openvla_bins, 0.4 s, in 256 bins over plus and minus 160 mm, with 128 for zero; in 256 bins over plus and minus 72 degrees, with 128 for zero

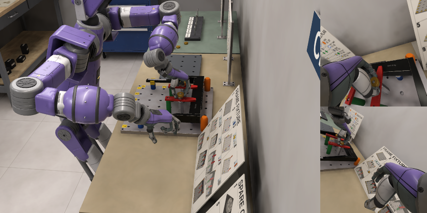R 15 99 1228, 21 77 60, 87 -43 25, 62, tips 15 8 124, 23 85 125, 6 85 126, -10 41 66. L 89 -54 1552, 5 83 55, -92 26 -30, 26, tips 15 -25 124, 24 -66 125, 7 -66 126, -10 -41 66. Base. Camera 924, -6 -83 -55

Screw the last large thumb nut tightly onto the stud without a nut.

128 128 128 128 128 128 163 128 128 128 128 128 128 128 128 128 128 128 128 128 128 129 132 193 171 17 131 100 118 127 138 124 127 141 123 128 128 126 128 128 128
